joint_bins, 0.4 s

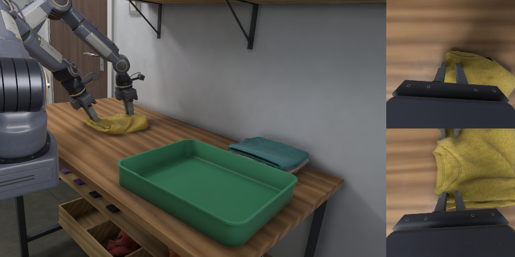R joints -85 85 -46 81 26 29 41, 429 229 28, 50 4 -87, 9 -100 0, 19. L joints 6 51 4 83 -40 38 22, 596 233 26, 22 2 -97, -4 -100 -3, 23. Torso joints 506. Base. Camera -84 -913 392, 65 70 -30, 75 -66 8

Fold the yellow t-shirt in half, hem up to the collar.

128 127 129 131 128 126 127 27 126 129 128 128 128 128 130 32 128 128 128 128
